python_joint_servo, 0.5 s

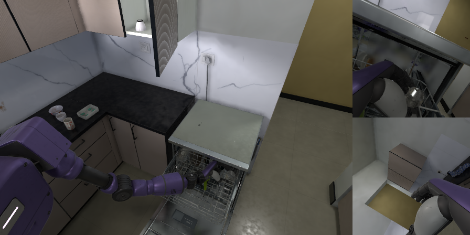R joints 38 33 -15 137 -133 48 -68, 652 -106 1442, 12 98 17, 99 -13 2, 168, tips 26 -19 216, 37 182 218, 7 183 219, -22 184 213, -49 181 180. L joints 28 9 23 46 -80 -11 148, 978 751 628, 87 -5 -48, -13 -99 -12, 57, tips 26 -40 217, 41 -124 219, 11 -123 219, -17 -70 110, -37 -70 99. Torso joints 489. Camera 680 -138 1949, -8 76 -65, 100 8 -2
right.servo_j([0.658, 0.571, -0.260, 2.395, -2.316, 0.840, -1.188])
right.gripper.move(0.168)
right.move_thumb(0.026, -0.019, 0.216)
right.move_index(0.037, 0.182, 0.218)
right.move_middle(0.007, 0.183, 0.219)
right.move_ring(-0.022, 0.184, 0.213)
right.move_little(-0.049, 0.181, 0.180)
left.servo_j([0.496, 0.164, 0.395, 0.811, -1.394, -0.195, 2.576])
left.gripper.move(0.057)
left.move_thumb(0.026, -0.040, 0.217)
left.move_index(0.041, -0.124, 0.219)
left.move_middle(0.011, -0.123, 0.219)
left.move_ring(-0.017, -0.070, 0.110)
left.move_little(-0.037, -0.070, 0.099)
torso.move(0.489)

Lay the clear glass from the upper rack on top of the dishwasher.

right.servo_j([0.657, 0.572, -0.260, 2.395, -2.316, 0.839, -1.188])
right.move_thumb(0.026, -0.018, 0.216)
left.servo_j([0.393, 0.223, 0.279, 0.946, -1.457, -0.231, 2.767])
left.gripper.move(0.040)
left.move_thumb(0.028, -0.069, 0.211)
left.move_index(0.040, -0.112, 0.217)
left.move_middle(0.011, -0.108, 0.215)
left.move_ring(-0.018, -0.071, 0.102)
left.move_little(-0.037, -0.071, 0.093)
